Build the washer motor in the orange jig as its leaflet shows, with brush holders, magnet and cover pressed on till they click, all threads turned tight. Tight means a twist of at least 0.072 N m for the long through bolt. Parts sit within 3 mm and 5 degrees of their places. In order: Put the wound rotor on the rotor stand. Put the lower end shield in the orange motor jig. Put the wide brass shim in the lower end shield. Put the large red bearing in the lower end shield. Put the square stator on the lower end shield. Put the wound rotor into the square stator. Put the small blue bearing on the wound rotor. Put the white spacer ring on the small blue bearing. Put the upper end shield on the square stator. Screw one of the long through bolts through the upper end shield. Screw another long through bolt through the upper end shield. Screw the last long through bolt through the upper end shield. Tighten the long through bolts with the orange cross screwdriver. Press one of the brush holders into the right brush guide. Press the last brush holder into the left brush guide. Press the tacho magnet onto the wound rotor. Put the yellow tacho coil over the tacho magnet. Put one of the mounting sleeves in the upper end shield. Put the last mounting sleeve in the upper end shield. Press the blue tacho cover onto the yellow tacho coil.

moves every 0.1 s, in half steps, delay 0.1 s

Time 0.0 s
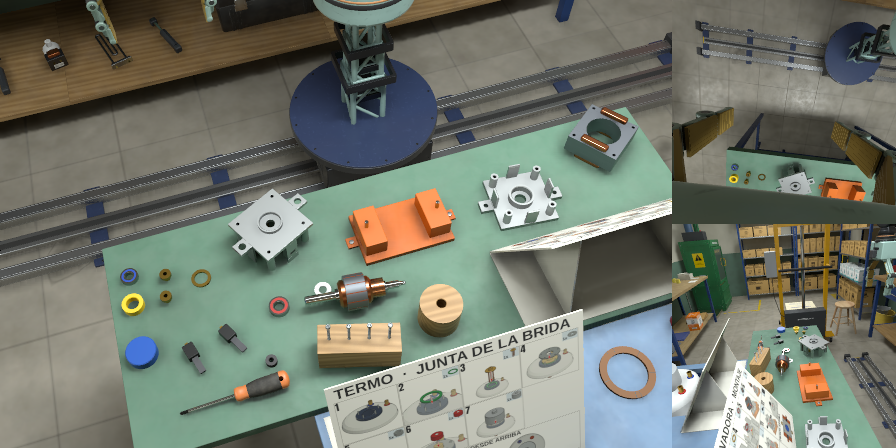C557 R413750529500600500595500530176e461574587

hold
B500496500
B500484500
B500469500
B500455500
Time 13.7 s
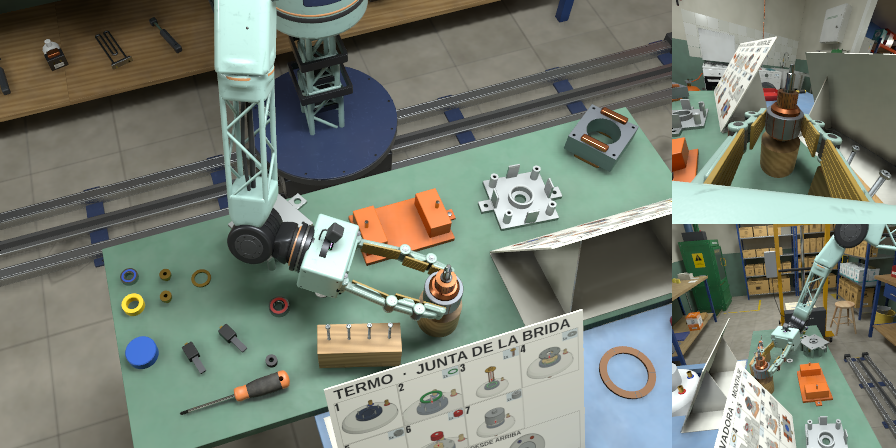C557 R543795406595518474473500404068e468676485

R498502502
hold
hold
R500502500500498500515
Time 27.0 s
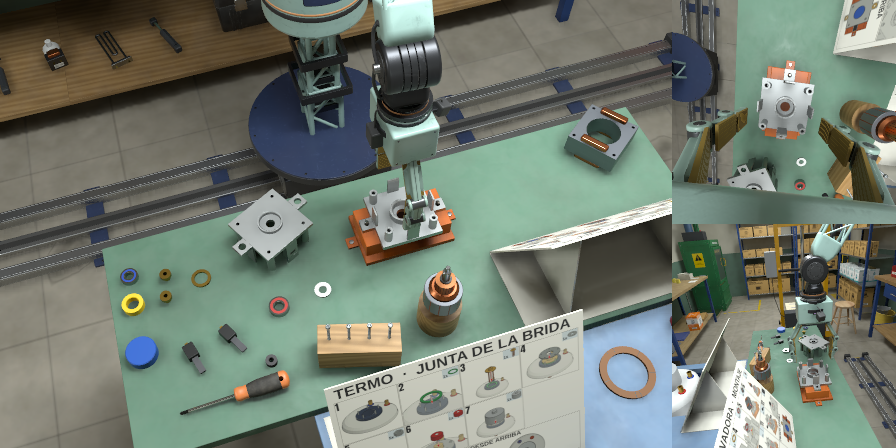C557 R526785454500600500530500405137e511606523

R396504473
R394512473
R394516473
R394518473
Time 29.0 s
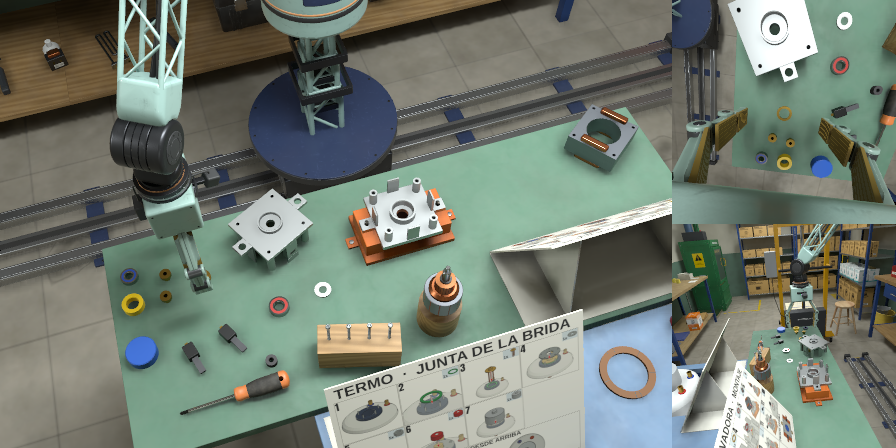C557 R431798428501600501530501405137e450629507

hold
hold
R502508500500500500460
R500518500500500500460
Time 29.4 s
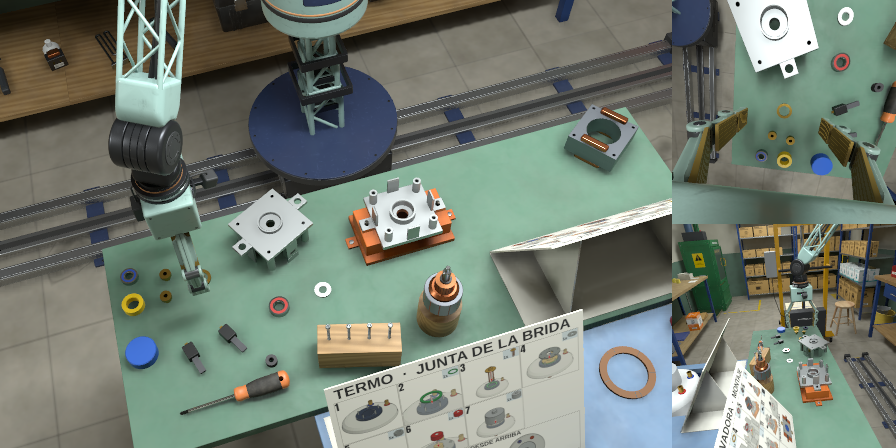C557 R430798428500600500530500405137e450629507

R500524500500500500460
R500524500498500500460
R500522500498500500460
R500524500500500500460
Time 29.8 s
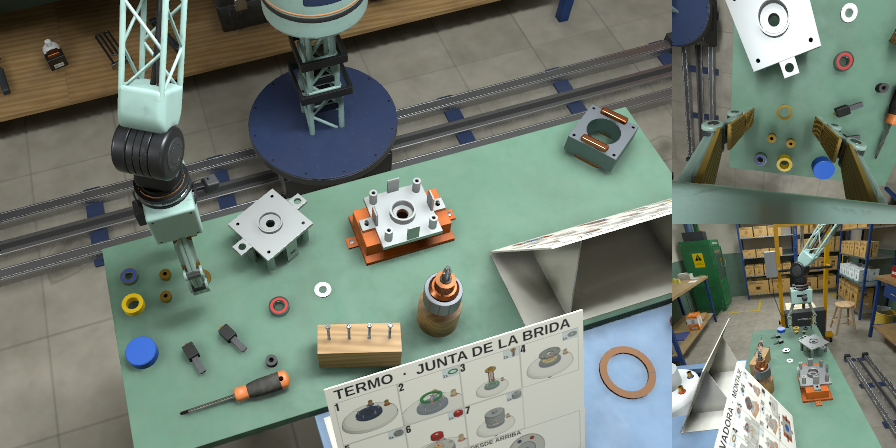C557 R430802428501600500530500405108e449632506

R500524500500500500463
R500524500
R500522500
R500522500
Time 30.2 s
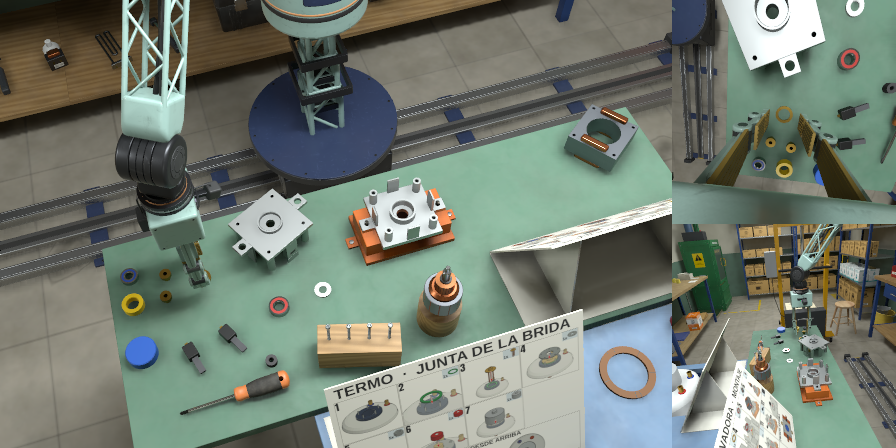C557 R430807428501600501530500405057e449635504

R500528498
R500534500
R500532500
R500524500
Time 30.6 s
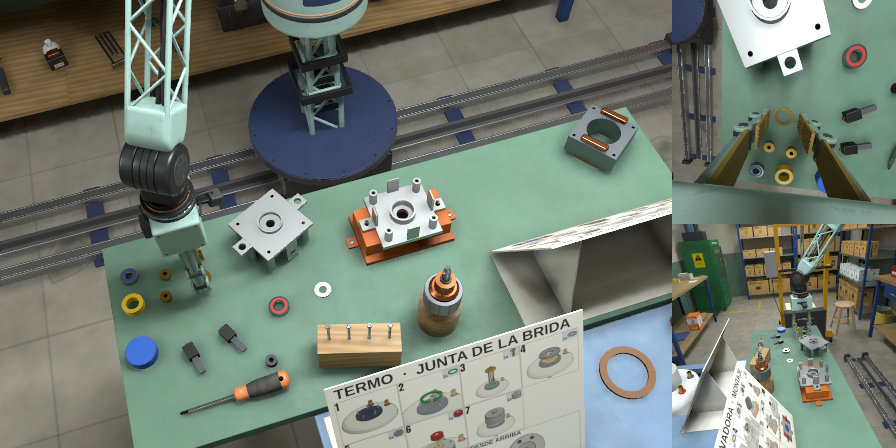C557 R430813428501600501530500405057e448639502

R500512500
hold
hold
hold
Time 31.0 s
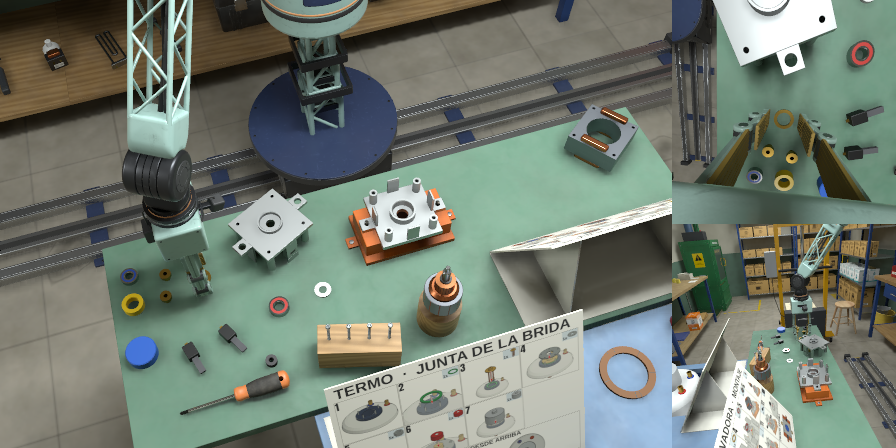C557 R430816428501600500530500405057e448641501

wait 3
R498502500
hold
hold
R500502500500500500490
R500502500500500500490
R500502500500500500490
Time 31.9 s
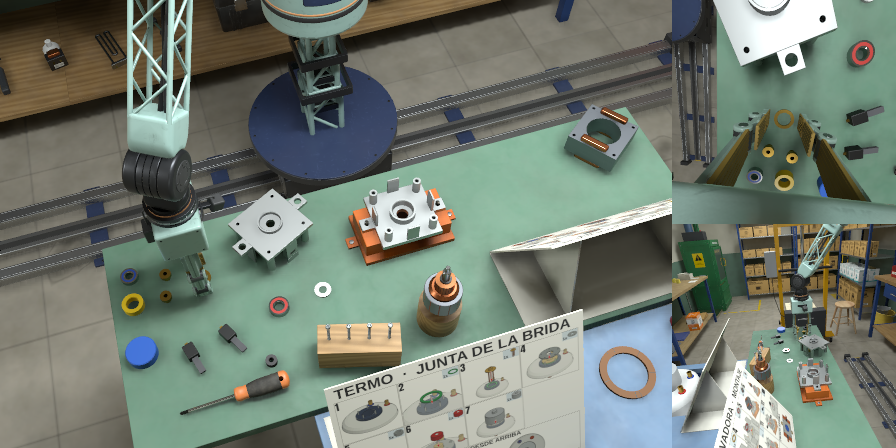C557 R430816428500600500530500405054e448641501

R500502500500500500486
hold
hold
hold
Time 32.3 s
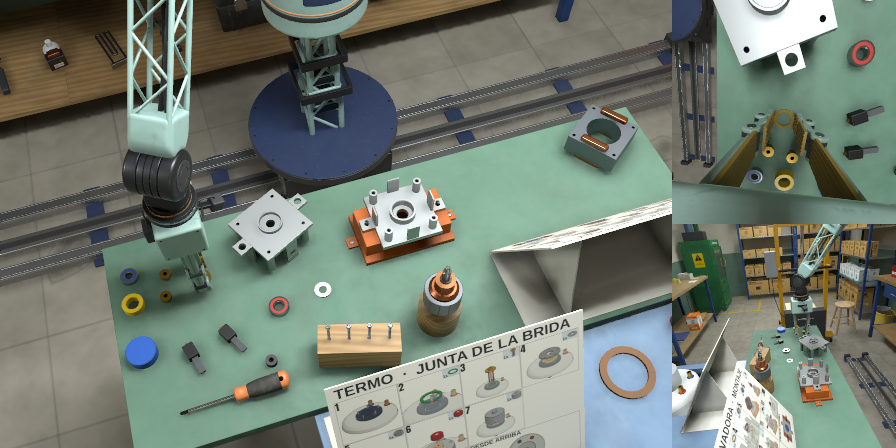C557 R430816428500600500530500405038e448641501

hold
R500492500500500500496
R500476500
R504450500
R512426503
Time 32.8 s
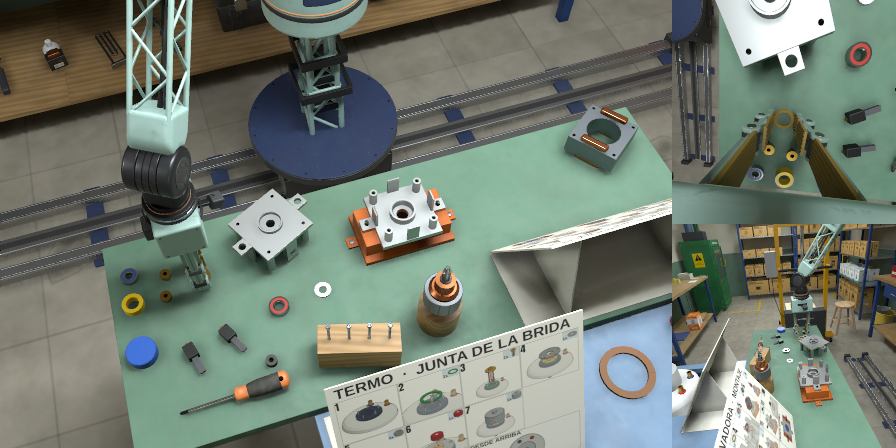C557 R430813428500600500530500405038e448639502

R531410506
R554410515
R579424520
R596442524
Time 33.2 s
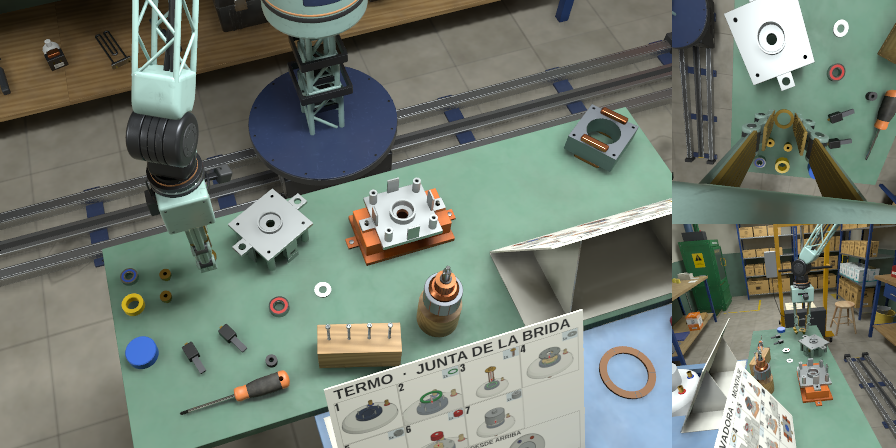C557 R438796430500600498530499405038e453626508

R606462525
R610478527
R615486530
R615488530
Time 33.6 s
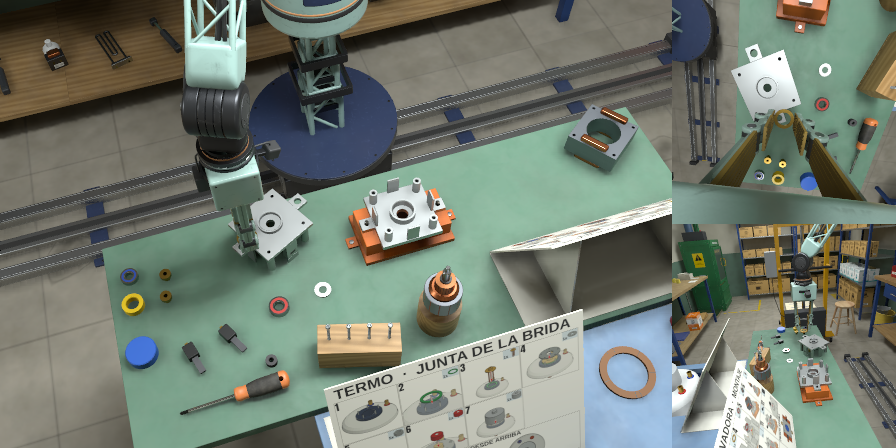C557 R459788436499600499530499405038e467616513

R613488530
R612490528
R612490528
R612490528
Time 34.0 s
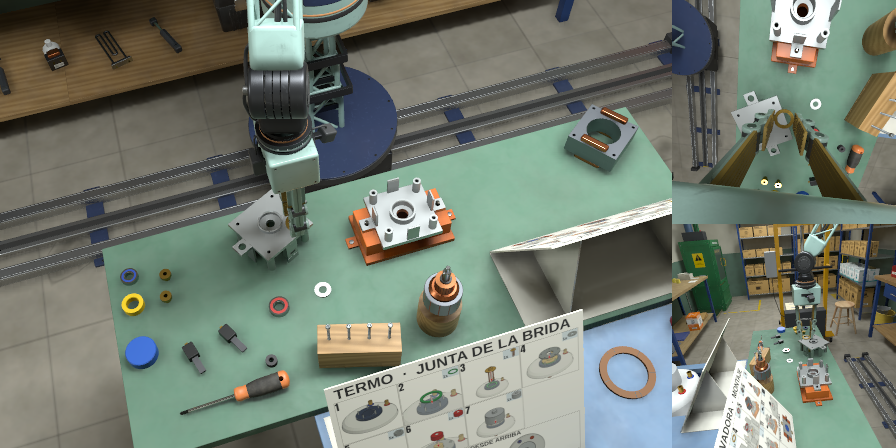C557 R485786443499600499530500405038e485609517

R612490528
R612488528
R615492530
R615498530
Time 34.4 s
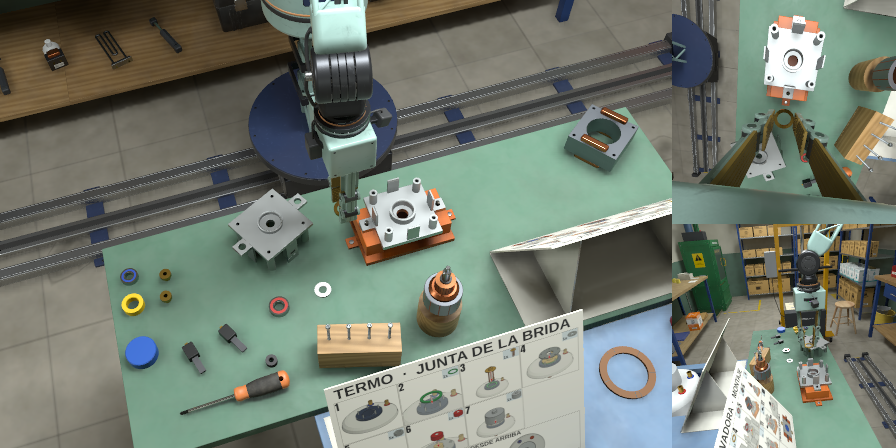C557 R505784448499600499530500405038e496606520

R608506529
R596520524
R575534519
R550546512
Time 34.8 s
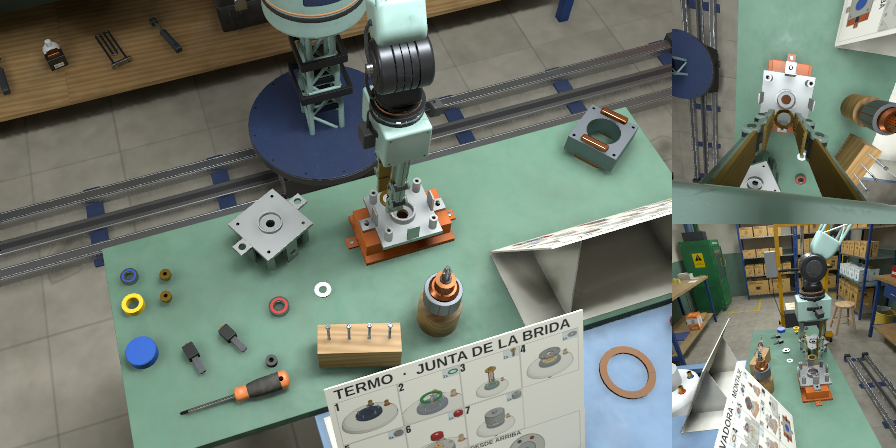C557 R528787454499600500530500405038e513607522

R523548507
R508538501
R500522500
R500510500
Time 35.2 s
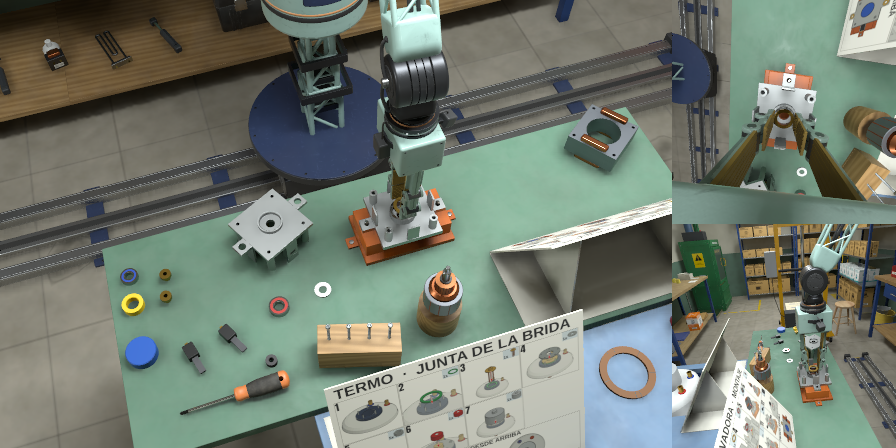C557 R531795455500600500530500405038e515611519

hold
hold
hold
R500502498
R500506498
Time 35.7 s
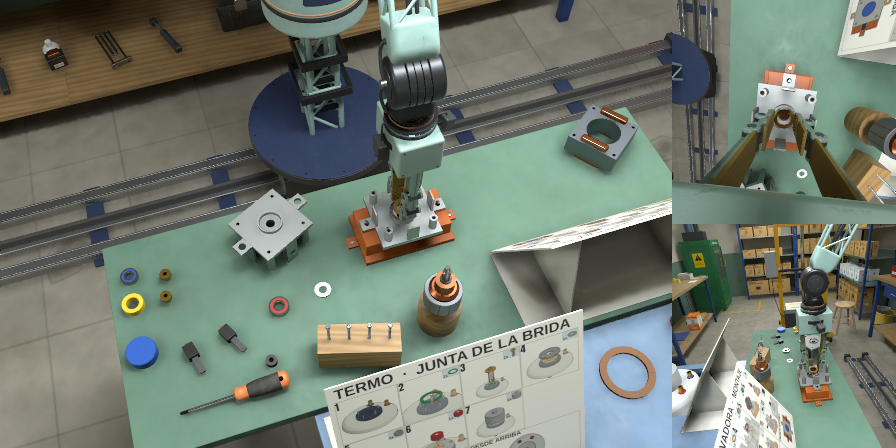C557 R531795455500600500530500405038e515612518

R498510500
R498510500
R500508500
hold
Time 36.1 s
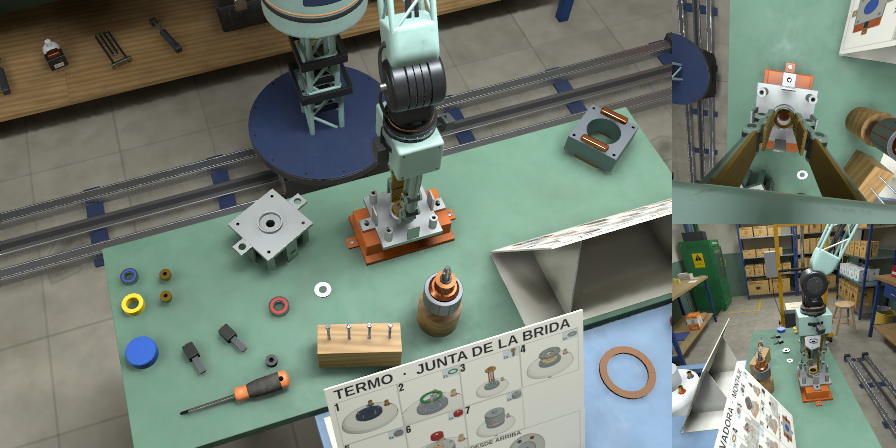C557 R531797455500600500530500405038e515613517

hold
R500502500
hold
R500502500500500500518
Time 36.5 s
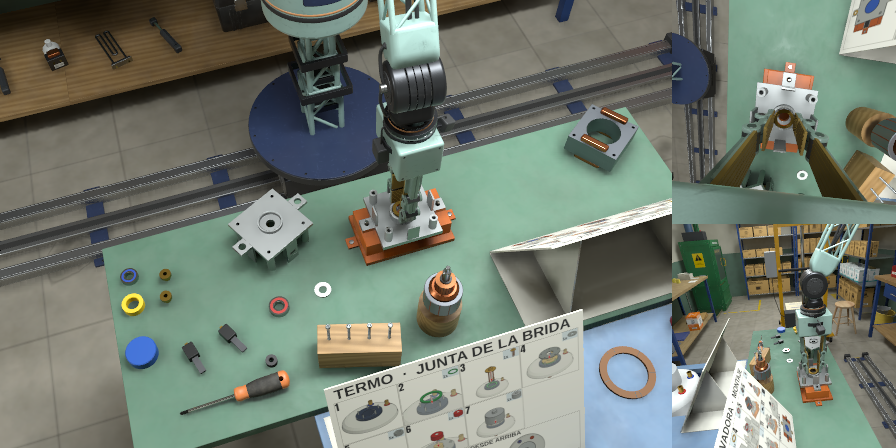C557 R531797455500600500530500405038e515614517

hold
hold
hold
hold
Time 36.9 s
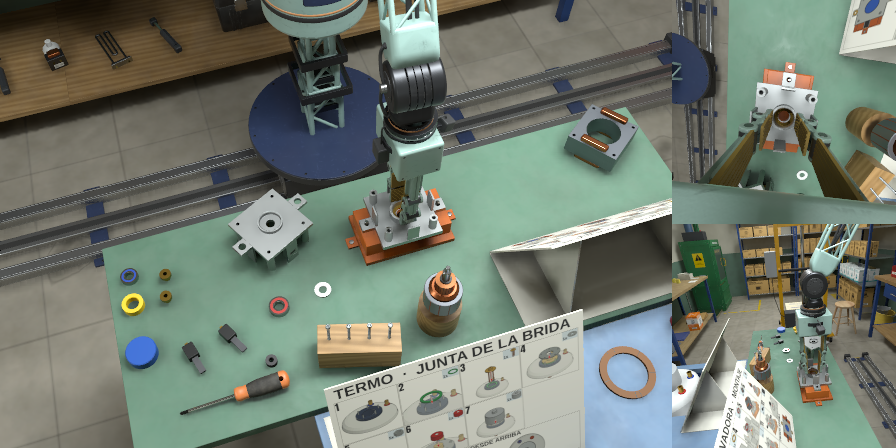C557 R531797455500600500530500405056e515614517

hold
R500492500
R500478500
R498458500
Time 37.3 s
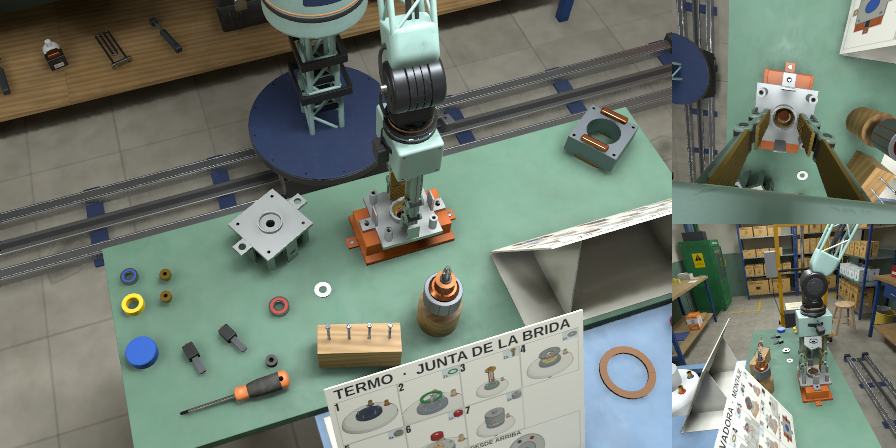C557 R531797455500600500530500405057e515613517

R496442499
R487444490
R471456477
R451476464
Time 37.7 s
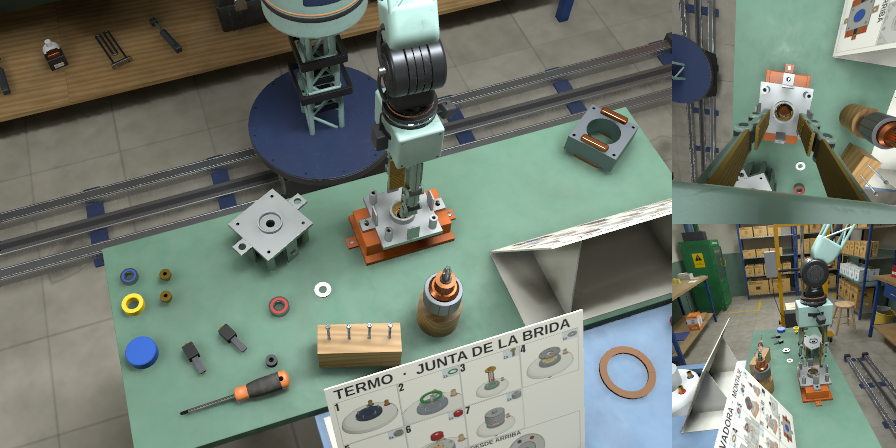C557 R530787454500600499530499405057e513607522

R430496452
R418512444
R414524440
R414528440
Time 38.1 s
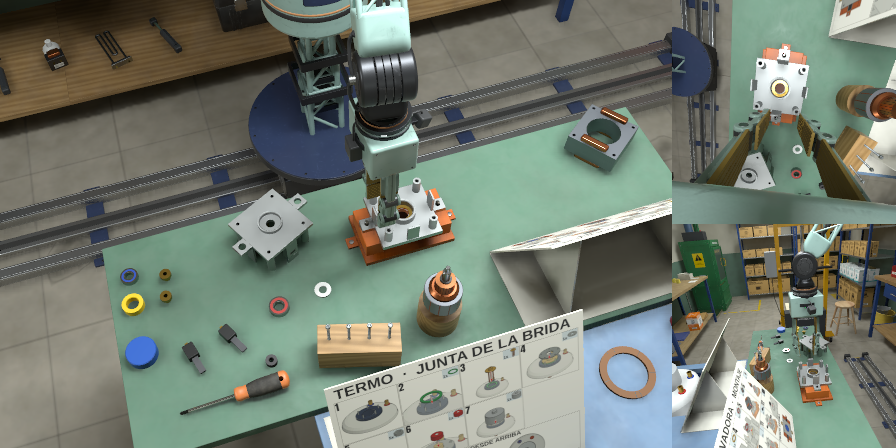C557 R515785444501600501530501405057e502611516

R414532440
R414534440
R414532440
R416534440
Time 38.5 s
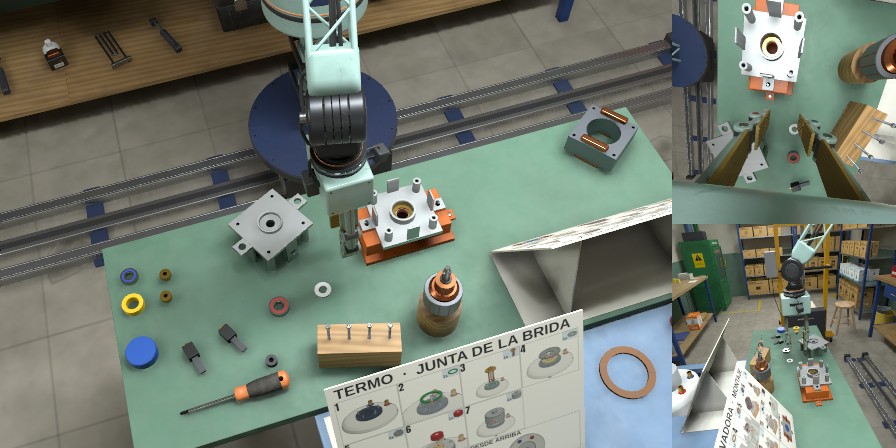C557 R500791433501600502530501405057e493619510

R416534440
R418536444
R423536445
R434536454
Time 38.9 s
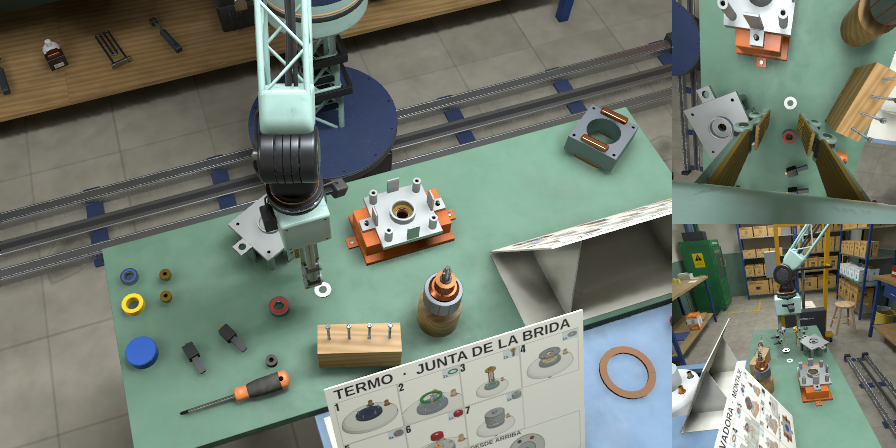C557 R483798420501600502530502405057e482630503

R445534460
R462528472
R478522485
R489514493
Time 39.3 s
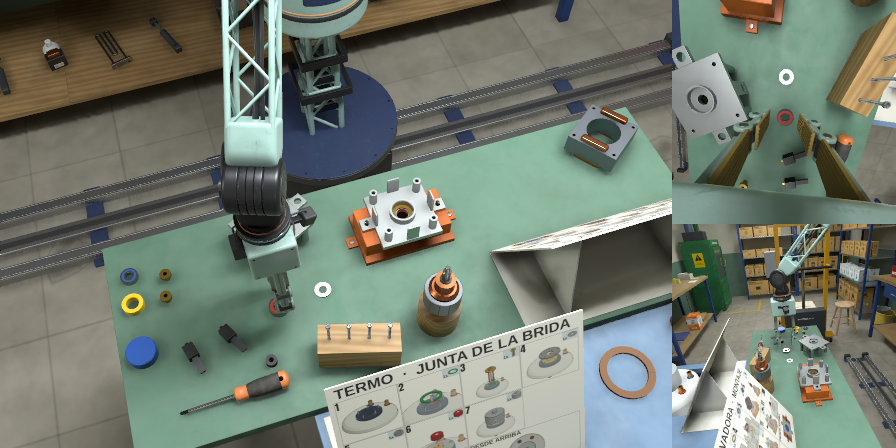C557 R471804412501600502530501405057e475640497

hold
hold
R502500500
hold
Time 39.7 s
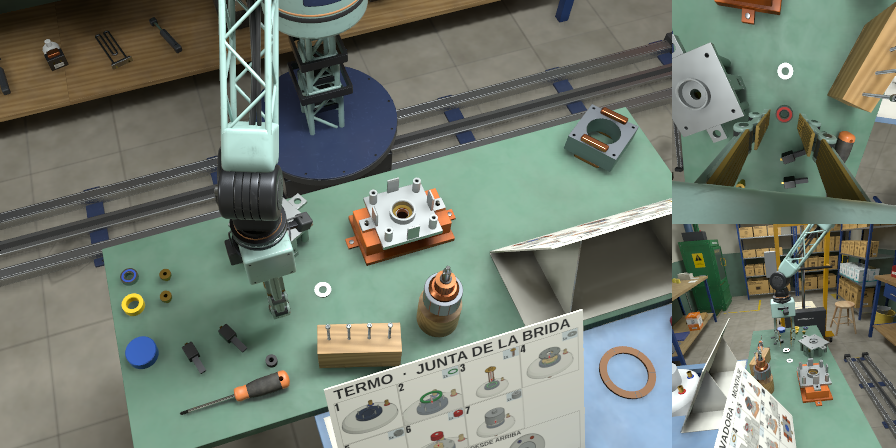C557 R470806411500600501530500405057e475641497

R502508500498500500504
R500516500
R500528500
R500534500
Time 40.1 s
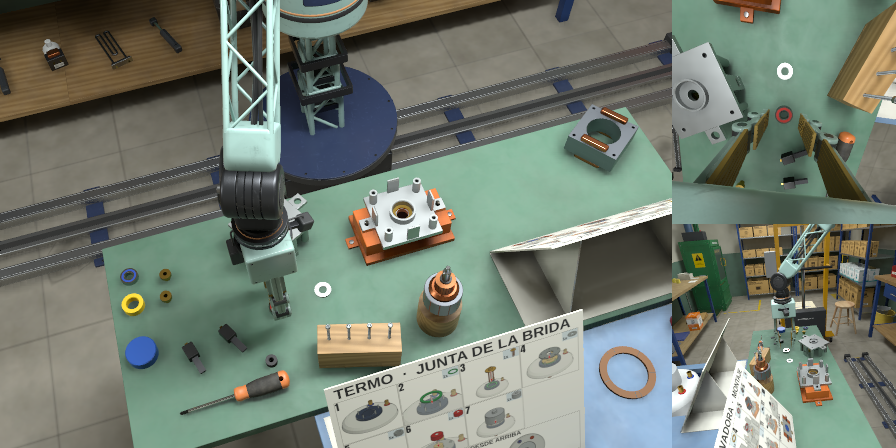C557 R470808411500600500530500405061e475642497

R502532500
R502524500
R500516500
hold
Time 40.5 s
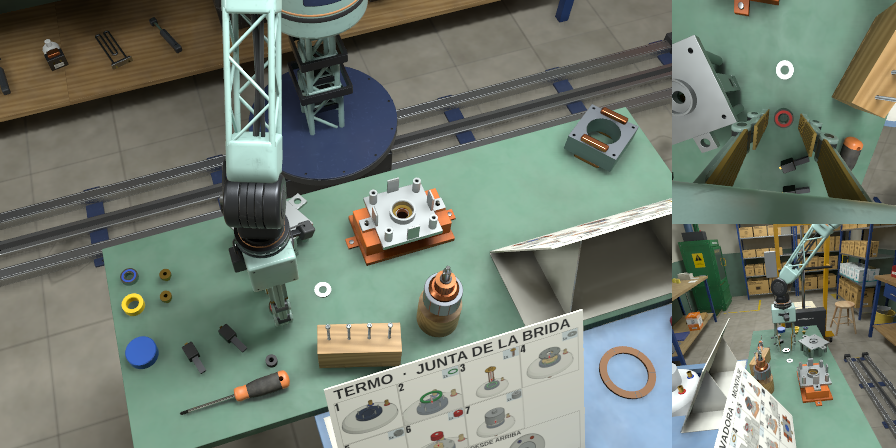C557 R470814411500600500530500405061e475646494

hold
hold
hold
R500500500500500500474
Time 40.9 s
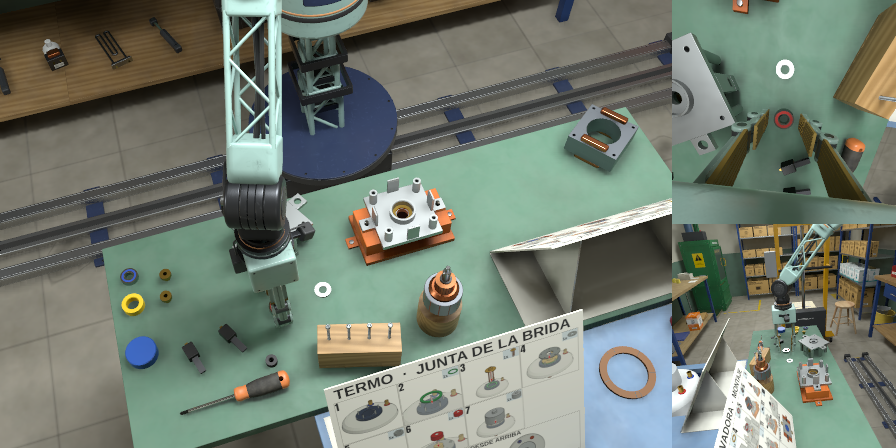C557 R470815411500600500530499405061e475646495

hold
hold
hold
hold
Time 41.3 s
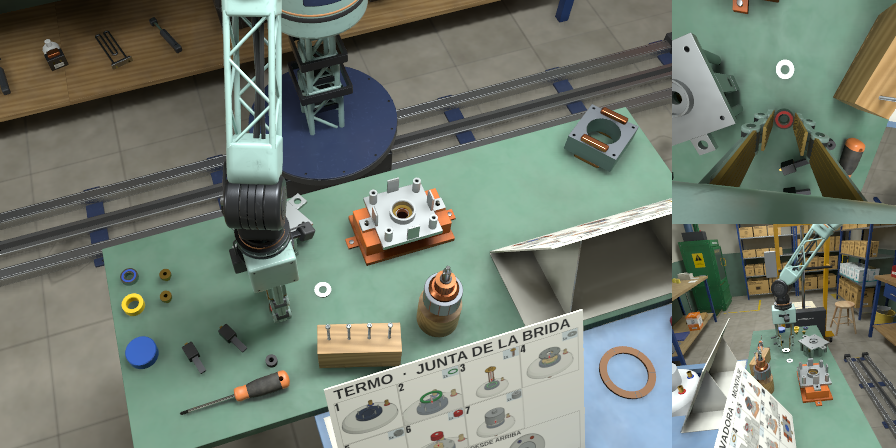C557 R470815411500600500530499405040e475646495

hold
R500498500500500500494
R500484500
R504468501
R515446510
R531434522
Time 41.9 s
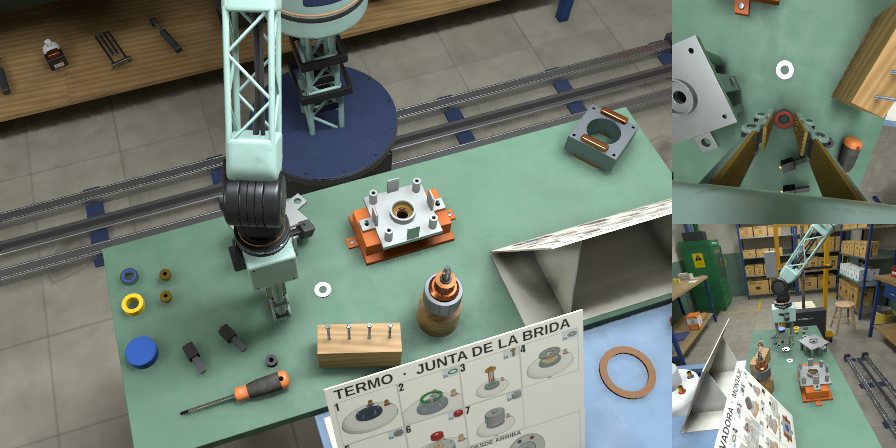C557 R470812411500600499530499405039e475644496

R551428538
R568436548
R581448554
R584456558
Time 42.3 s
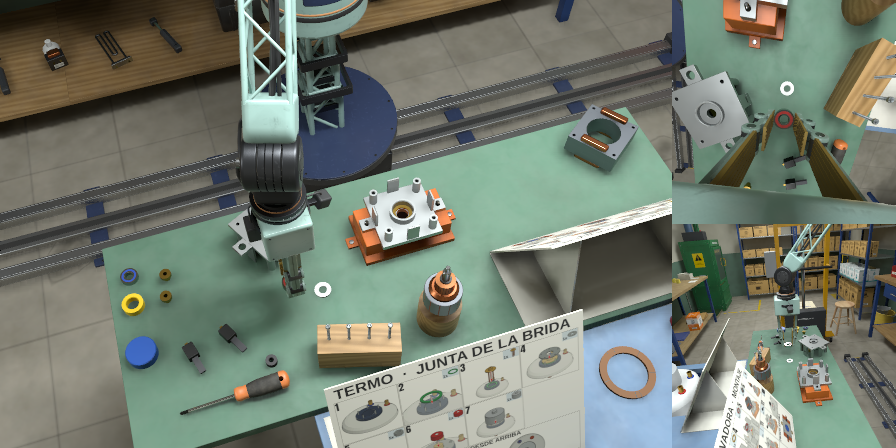C557 R481797419500600498530498405039e484626505

R586460560
R586464560
R586466562
R588468562
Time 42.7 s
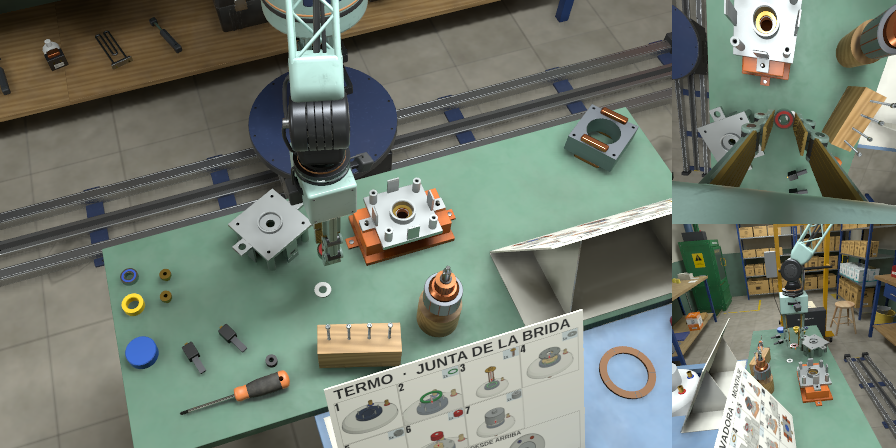C557 R496790430500600498530498405039e492617511

R588468562
R588470562
R586478560
R583490556
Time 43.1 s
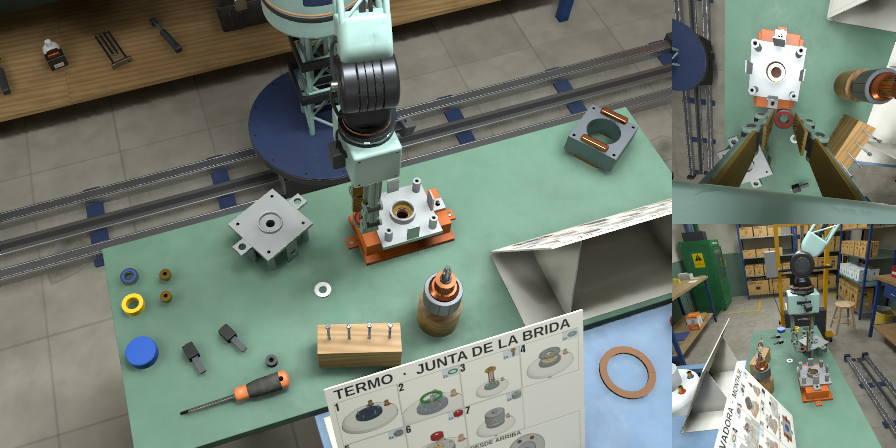C557 R516783445499600498530498405039e506606521

R573510549
R555528540
R535546524
R518552512
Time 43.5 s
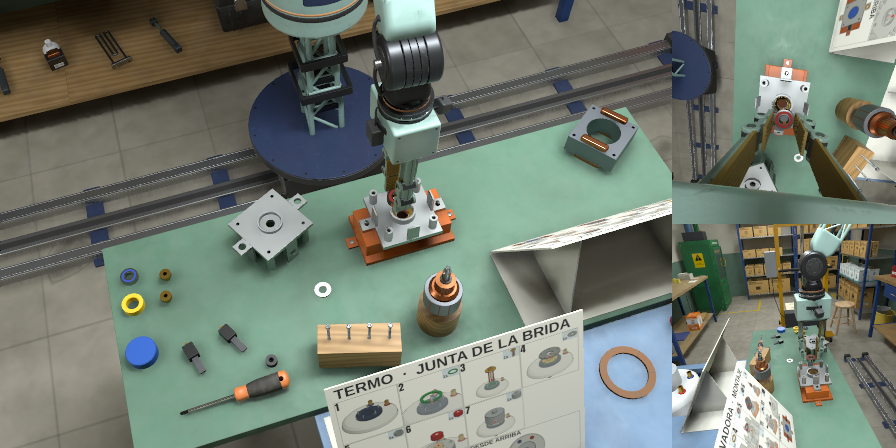C557 R530785454499600499530499405039e514607523

R507544505
R502530502
R500512500
hold
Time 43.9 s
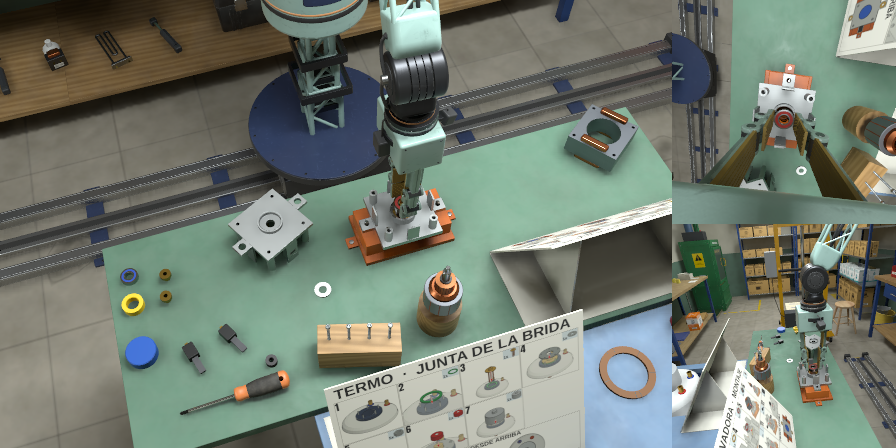C557 R531793455500600500530500405039e515611519

R500500500
hold
hold
R500502500
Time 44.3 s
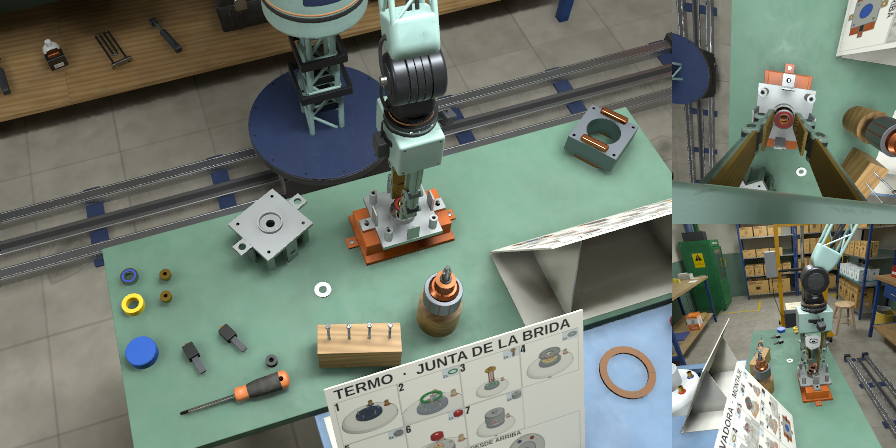C557 R531794455500600500530500405039e515611519

R500506500
R500510500
R500510500
R500508500
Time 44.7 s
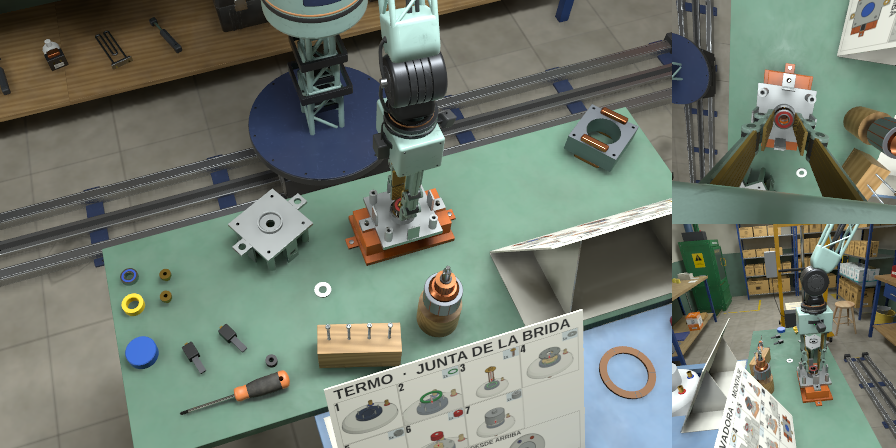C557 R531795455500600500530500405039e515612518

R500508500
R500508500
R500508500
hold
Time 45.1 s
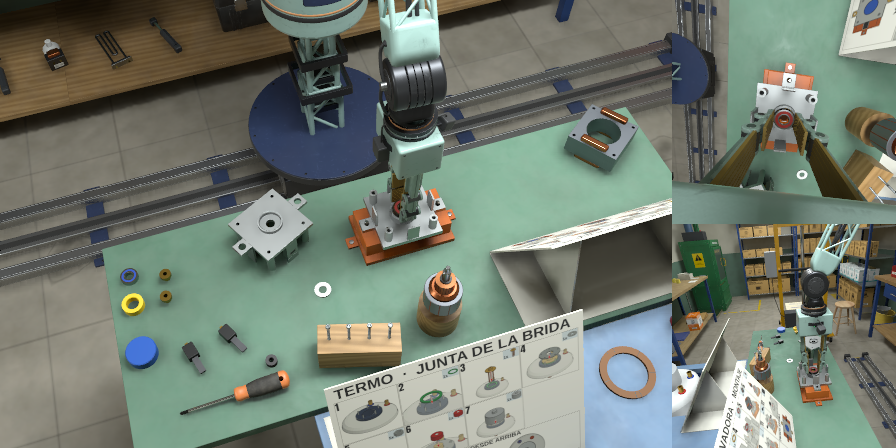C557 R531797455500600500530500405039e515613517

hold
R500504500500500500519
hold
hold
